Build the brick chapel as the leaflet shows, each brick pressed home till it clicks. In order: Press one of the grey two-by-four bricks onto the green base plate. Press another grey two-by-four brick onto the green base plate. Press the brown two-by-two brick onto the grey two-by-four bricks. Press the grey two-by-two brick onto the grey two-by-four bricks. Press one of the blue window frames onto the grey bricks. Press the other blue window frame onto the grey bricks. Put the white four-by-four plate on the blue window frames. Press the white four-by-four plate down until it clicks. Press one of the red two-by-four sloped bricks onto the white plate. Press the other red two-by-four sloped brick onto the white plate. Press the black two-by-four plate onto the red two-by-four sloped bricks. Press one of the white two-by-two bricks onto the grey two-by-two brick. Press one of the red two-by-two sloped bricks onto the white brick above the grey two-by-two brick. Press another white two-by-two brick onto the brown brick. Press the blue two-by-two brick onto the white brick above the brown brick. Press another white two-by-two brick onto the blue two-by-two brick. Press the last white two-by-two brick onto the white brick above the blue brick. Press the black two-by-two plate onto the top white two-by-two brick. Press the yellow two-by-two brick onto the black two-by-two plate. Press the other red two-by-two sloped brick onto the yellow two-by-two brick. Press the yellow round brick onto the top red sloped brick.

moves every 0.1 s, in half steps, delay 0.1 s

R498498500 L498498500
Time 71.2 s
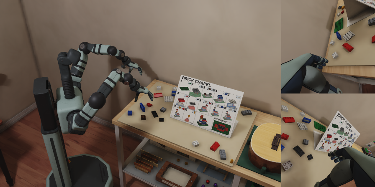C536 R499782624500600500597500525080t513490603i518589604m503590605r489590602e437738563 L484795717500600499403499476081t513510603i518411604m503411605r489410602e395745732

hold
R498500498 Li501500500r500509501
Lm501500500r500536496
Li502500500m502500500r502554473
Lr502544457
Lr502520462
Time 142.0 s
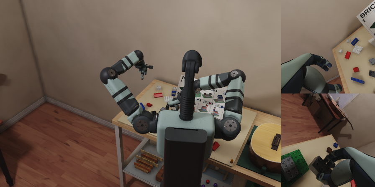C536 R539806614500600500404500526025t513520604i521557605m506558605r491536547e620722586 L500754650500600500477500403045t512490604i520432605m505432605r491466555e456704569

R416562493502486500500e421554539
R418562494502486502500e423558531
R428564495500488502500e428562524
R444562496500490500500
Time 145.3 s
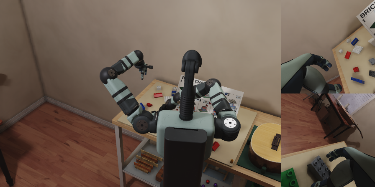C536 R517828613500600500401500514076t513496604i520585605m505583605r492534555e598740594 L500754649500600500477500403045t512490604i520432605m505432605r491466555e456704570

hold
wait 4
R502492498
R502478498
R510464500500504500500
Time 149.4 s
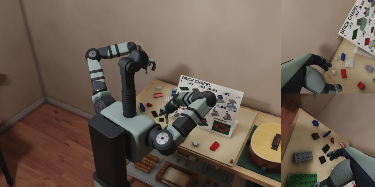C536 R529810610500600500471500596078t512494604i520585606m505584605r492534555e569724537 L512754665500600500422500437045t512490604i520432605m505432605r491466555e428704632

B485559431
R501498496500502500500 B486556435
B487552441
R500500498500500500500 B488547446
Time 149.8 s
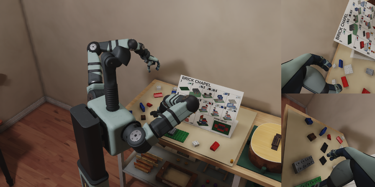C536 R523810610500600500492500600078t512494604i520585606m505584605r492534555e547723531 L518754668500600500411500455045t512490604i520432605m505432605r491466555e428704652

R500500498 B489542451
B490538456
B491532464
B493525471
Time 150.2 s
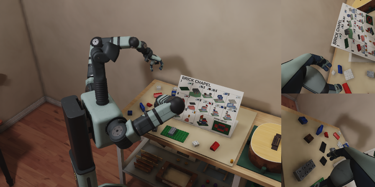C536 R519810612500600500506500600078t512494604i520585606m505584605r492534555e533723530 L522754669500600500405500468045t512490604i520432605m505432605r491466555e431704666

B495518479
B496512486
B498505493
hold
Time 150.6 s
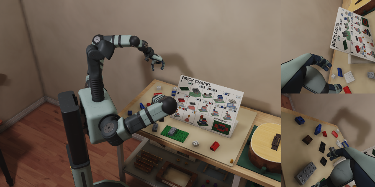C536 R518810612500600500512500599078t512494604i520585606m505584605r492534555e527723529 L524754669500600500403500474045t512490604i520432605m505432605r491466555e433704670

hold
hold
hold
R495512509
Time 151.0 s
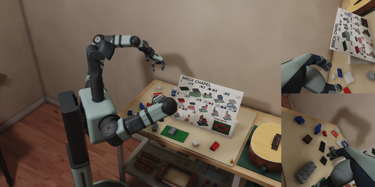C536 R518810612500600500512500599078t512494604i520585606m505584605r492534555e527723529 L524754669500600500403500474045t512490604i520432605m505432605r491466555e432704670

R495526518
R498530512
R500526502
R499514496
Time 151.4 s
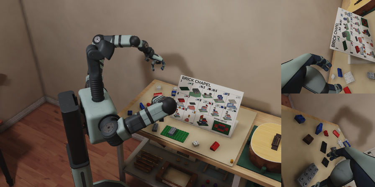C536 R518816615500600500512500599078t512494604i520585606m505584605r492534555e528727534 L524754669500600500403500474045t512490604i520432605m505432605r491466555e432704670

hold
hold
hold
R498508498500504500500
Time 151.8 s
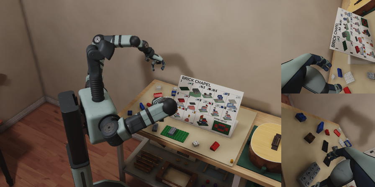C536 R517817615500600500512500599078t512494604i520585606m505584605r492534555e529728534 L524754669500600500403500474045t512490604i520432605m505432605r491466555e432704670

R496520497500508500500
R495532495500512500500
R497538495500512498500
R497536495500508498500
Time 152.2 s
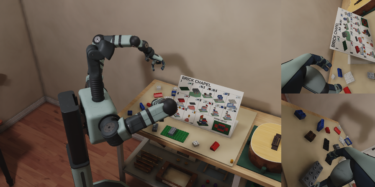C536 R517822614500600500519500598078t512494604i520585606m505584605r492534555e529732537 L524754669500600500403500474045t512490604i520432605m505432605r491466555e432704670

R497532495
R498522498
R498516498
R498508498
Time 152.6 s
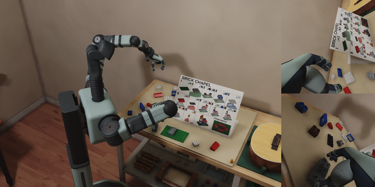C536 R517829614501600500522500598078t512494604i520585606m505584605r492534555e530735538 L524754669500600500403500474045t512490604i520432605m505432605r491466555e432704670

hold
hold
hold
R498498498500500502500t500505500i500497500m500496500
Rt500507500i500496500m500495500
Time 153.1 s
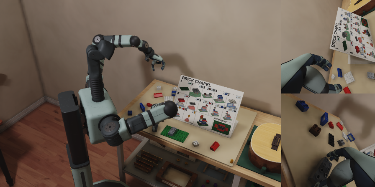C536 R517829614500600500521500598076t513495604i520584606m505584605r492534555e530736538 L524754669500600500403500474045t512490604i520432605m505432605r491466555e432704670

R501498496i500496500m500495500
Rt500506500i500497500m500495500
Rt500507500i500496500m500495500
R498496498t500507500m500495500
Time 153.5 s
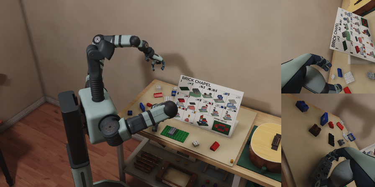C536 R517829614500600500521500598062t513503604i520579606m505577605r492534555e530736538 L524754669500600500403500474045t512490604i520432605m505432605r491466555e432704670

R498482500t500501500i500497499m501500500
R502466498t500507500i500499500m500497500
R522454487500506498500t501522498i499492500m500490499r500500498e500476472
R544452474500512500500t502536494i499485501m499483498e503474456
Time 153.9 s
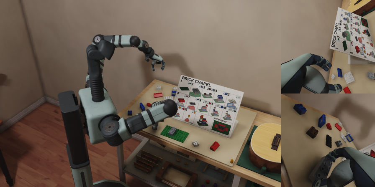C536 R518825614500600500522500598060t513505604i520578605m505577605r492534555e529733537 L524754669500600500403500474045t512490604i520432605m505432605r491466555e432704670

R568460464502518500500t503538491i499481500m499480497r500500497
R585474456500520500500t503538490i499479499m500478496
R590480455500522500500m500478496r500500498
R588482455500522500500r500500498
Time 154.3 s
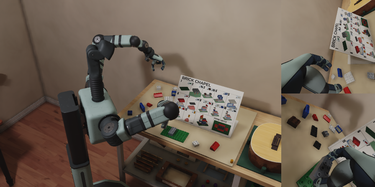C536 R537816605500600500538500593057t513507605i520577606m506577605r492534552e530728524 L524754669500600500403500474045t512490604i520432605m505432605r491466555e432704670

R581492458500522500500r500500498
R572504462500520500500
R544518476500512500500r500500498
R514524490
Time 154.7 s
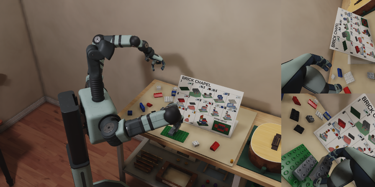C536 R551817598500600500549500587057t513507605i520577606m506577605r492534550e531728518 L524754669500600500403500474045t512490604i520432605m505432605r491466555e432704670

R500516498
Rr500501498
hold
R498498498
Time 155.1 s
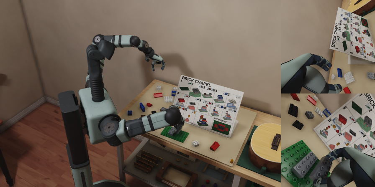C536 R552820598500600500550500587057t513507605i520577606m506577605r492535547e532730518 L524754669500600500403500474045t512490604i520432605m505432605r491466555e432704670

R498500498
R497504495r500501499
R495510495498500498500e504512501
R495514495
R492518497498500498500
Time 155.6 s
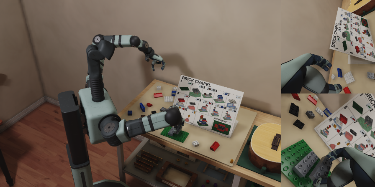C536 R551821597501600499550500587057t513507605i520577606m506577605r492536546e532732518 L524754669500600500403500474045t512490604i520432605m505432605r491466555e432704670

R494520499
R496520499
R496516499
R498508500
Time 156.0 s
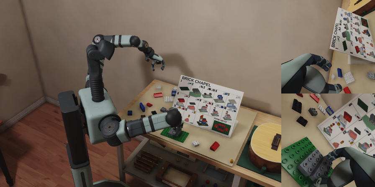C536 R551826597501600499550501587057t513507605i520577606m506577605r492536546e533735520 L524754669500600500403500474045t512490604i520432605m505432605r491466555e432704670

R498506498
R498504498
R498502498
hold
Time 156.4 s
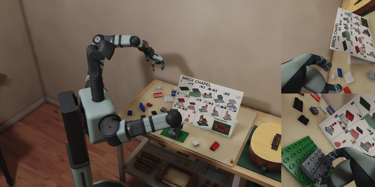C536 R551827597502600499550500587057t513507604i520577605m505577605r492536546e533735520 L524754669500600500403500474045t512490604i520432605m505432605r491466555e432704670

hold
R499508496
R499514494
R497518491
R497524491
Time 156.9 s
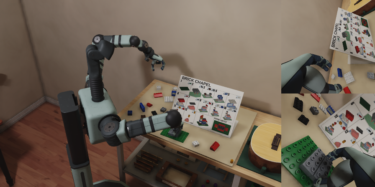C536 R551827597502600500550499587057t513507604i520577605m505577605r492536546e533736520 L524754669500600500403500474045t512490604i520432605m505432605r491466555e432704670

R498530490
R498534488
R496530487
hold
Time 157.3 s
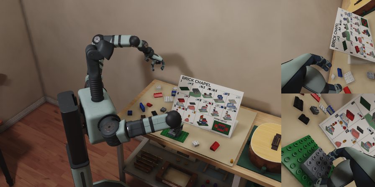C536 R551829597503600500550498587057t513507604i520577605m505576605r492536546e533737520 L523754669500600500403500474045t512490604i520432605m505432605r491466555e433704670

hold
R497514493498500502500t501521497i499490500m500490499
R496500497500500500500t500501500i500500501m500499500
R498498498t500499500i500501500m500500501
Rm500501500
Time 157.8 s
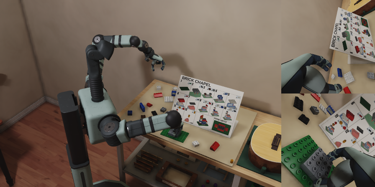C536 R551828597502600500550499587060t513505604i520578606m505578605r492536546e533736520 L524754669500600500403499474045t512490604i520432605m505432605r491466555e433704670

R496498497t500501500
R496496497t500499500i500501500m500501500
R496482499t500496500i500505500m500504500
R491468505500498500500t500491499i500506500m500508500r500499504
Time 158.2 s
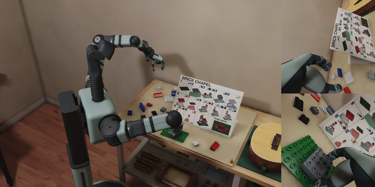C536 R550828597502600500550499587063t513504604i520579605m506579605r492536546e533735520 L524754669500600500403500474045t512490604i520432605m505432605r491466555e432704670

R471460520500490500500t500489500i500508499m500510500r500498505
R450460539500482500500t500493500i500506499m500506500r500498506e493482521
R431472552500476500500i500503500m500501500r500499505
R422482561500474502500t500501500i500499500r500500504
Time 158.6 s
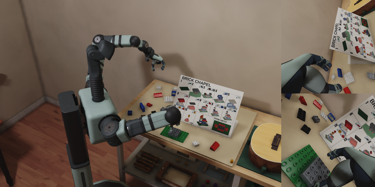C536 R543820603502600500541499591080t513493604i520589604m506589605r492534552e531730524 L524754669500600500403500474045t512490604i520432605m505432605r491466555e432704670

R420486563500472502500i500498501m500498500
R420488563500472500500i500498501m500497500
R420488561500472502500i500498500m500497500
R420486563500472502500i500497500
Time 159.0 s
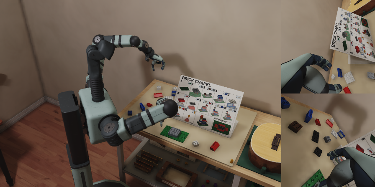C536 R525817617501600500521500598080t513494604i520587605m506586605r492534555e528728537 L524754669500600500403500474045t512490604i520432605m505432605r491466555e432704670

R420486563502472500500i500498500e481504558
R420488561502472500500e479508558
R420490561500472502500e473506561
R427494558500472502500e471508560
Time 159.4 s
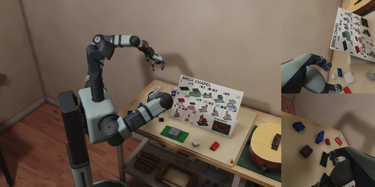C536 R507814632501600501499499600078t513494604i520584605m506585605r492534555e522729551 L524754669500600500403500474045t512490604i520432605m505432605r491466555e432704670

R452506537500482500500e482514540
R478516515
R494514501
hold
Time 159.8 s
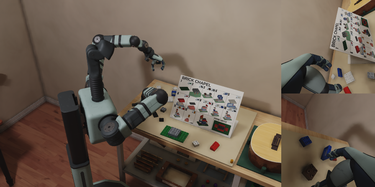C536 R498816639500600500488500599078t513494604i520584605m506585605r492534555e519731557 L524754669500600500403500474045t512490604i520432605m505432605r491466555e432704670

L499498496
hold
Rt500503500i500498500m500498500
R498506498t500507500i500494500m500495500
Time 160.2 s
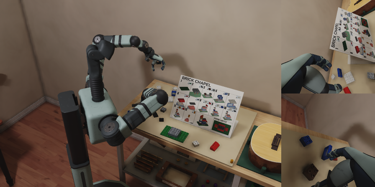C536 R498817639500600500488500599077t513494604i520584605m506585605r492534555e519731557 L524754669500600500403500474045t512490604i520432605m505432605r491466555e432704670

R498516498500502500500t500510500i500492500m500491500
R496524499t500511500i500490500m500490500
R496528501500504500500t500506500i500494500m500489500
R496528499t500506500i500495500m500495500
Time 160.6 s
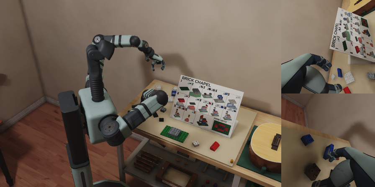C536 R498821639500600500490500599056t513505604i520574605m505575605r492534555e519735559 L524754669500600500403500474045t512490604i520432605m505432605r491466555e432704670

R496526497t500501500i500499500m500499500
R496524497t500509500i500496500m500498500
R498522498t500501500i500499500m500498500
R500516498t500504500i500498500
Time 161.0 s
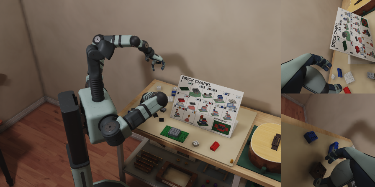C536 R497827639500600500491500600046t513511604i520570605m505570605r492534555e519738560 L524754669500600500403500474045t512490604i520432605m505432605r491466555e432704670

R498510498t500498500i500499500m500499500
R498506498
hold
hold
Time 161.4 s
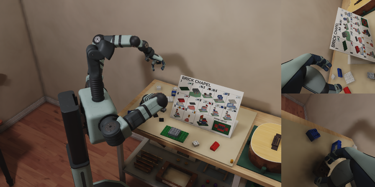C536 R497829639500600500491500600046t513510604i520569605m505569605r492534555e519740561 L524754669500600500403500474045t512490604i520432605m505432605r491466555e432704670

hold
Rt500504500i500497500m500497500
R498498498502502500500t500505500i500495500m500495500
Rt500505500i500495500m500495500
Rt500504500i500495500m500495500
Rt500504500i500495500m500495500
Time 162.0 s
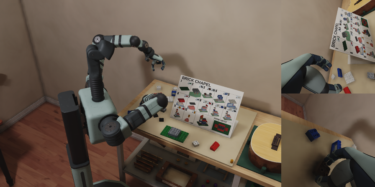C536 R497829639500600501492499600037t513515604i520564605m505564605r492534555e520740561 L524754669500600500403500474045t512490604i520432605m505432605r491466555e432704670

R500496498t500504500i500495500m500495500
R500482498t500504500i500495500m500495500
R503466494t500499500i500495500m500495500
R521456479500506500500t500505499i500497499m500498499
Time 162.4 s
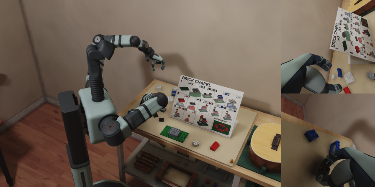C536 R497827639500600501492499600029t513517605i520559606m505559606r492534555e519739560 L524754669500600500403500474045t512490604i520432605m505432605r491466555e432704670

R544456462500514500500t501518496i499493498m500493497r500500498
R567468445500520500500t503530490i499489496m499489495e529478440
R579482435500522502500t503531489i498486496m499487495r500500497e532490432
R583488434500522500500t503531488i498484495m499485494e527488431
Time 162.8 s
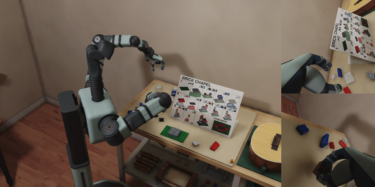C536 R511819629499600501505499600026t513520604i520558605m505558605r492534553e525731547 L524754669500600500403500474045t512490604i520432605m505432605r491466555e432704670

R583490434498524500500t503530489r500500498e522490435
R583490434498526500500r500500498e518492436
R581490433500524500500r500500498e514492433
R583488434500524500500e512496435
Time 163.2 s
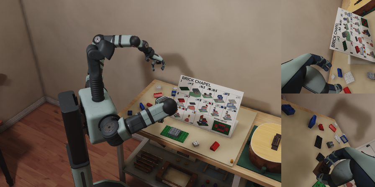C536 R530817615500600500524500597025t513519604i519558605m505558605r492534550e529729532 L524754669500600500403500474045t512490604i520432605m505432605r491466555e432704670

R583488434500524500500r500501498
R583488434500524500500
R580490435500524500500
R576500439500524500500r500501498
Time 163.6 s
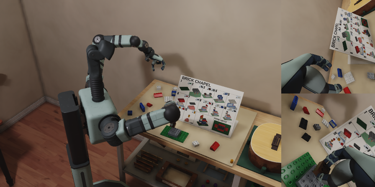C536 R549815600499600500542500591025t513519604i519558605m505558605r492535549e531728518 L524754669500600500403500474045t512490604i520432605m505432605r491466555e432704670

R565512447500520500500
R539522467500512498500
R514526488
R501518496
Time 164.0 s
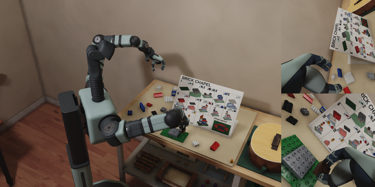C536 R559819593500600501550500586025t513519604i519558605m505558605r492536547e532731514 L524754669500600500403500474045t512490604i520432605m505432605r491466555e432704670

hold
hold
hold
R496506501498498502500
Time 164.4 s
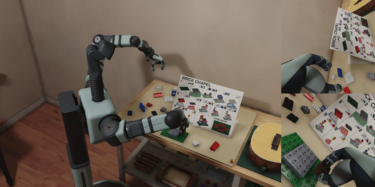C536 R558820593500600501550499586025t513519604i519558605m505558605r492536547e532732514 L524754669500600500403500474045t512490604i520432605m505432605r491466555e432704670

R493516503498496502500
R493526503e507524505
R494528501
R496520497
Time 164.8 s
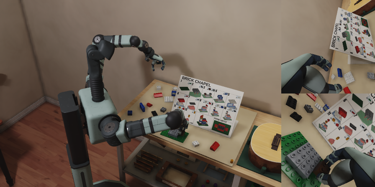C536 R557825594499600499549501587025t513519604i519558605m505558605r492536547e533735516 L524754669500600500403500474045t512490604i520432605m505432605r491466555e432704670

R498510498
R498506498
R498504500
R498502500
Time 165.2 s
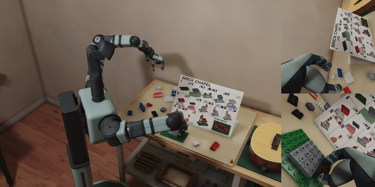C536 R557827594499600500549501587025t513519604i519558605m505558605r492536547e533736516 L524754669500600500403500474045t512490604i520432605m505432605r491466555e432704670

hold
hold
R498504498
R497508495
R497510495t502530488
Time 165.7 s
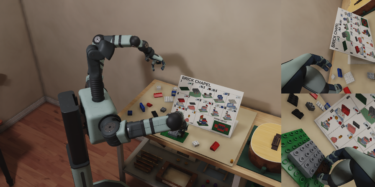C536 R557827594499600500549501587025t513519604i519558605m505557605r492536547e533737516 L524754669500600500403500474045t512490604i520432605m505432605r491466555e432704670

R497514493
R497516493
R497518491
hold
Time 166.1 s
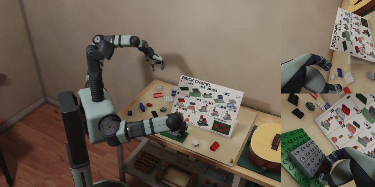C536 R557828594500600500549500587025t513520604i519558605m505558605r492536547e534737516 L524754669500600500403500474045t512490604i520432605m505432605r491466555e432704670

hold
R499506496t501516496i499492498m500493498 L503518496500508500500m501499500
R498498500500500500500t500499500i500499500m500499500 L505540493500518500500
R498498500i500501500m500501500 L505562491500526500500
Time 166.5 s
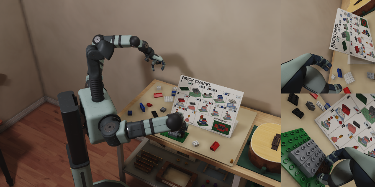C536 R557828594500600500549500587026t513519604i519558605m505558605r492536547e534737516 L524757669500600500402500478046t512490604i520432605m505432605r491466555e433706672

R498498500 L506574489500532500500
Rt500501500i500501500m500501500 L506580489500534500500
R498494498t500500499i500501500m500501500 L506580489500534500500
R498482498t500496500i500505500m500505500 L508580489500534498500i500499500
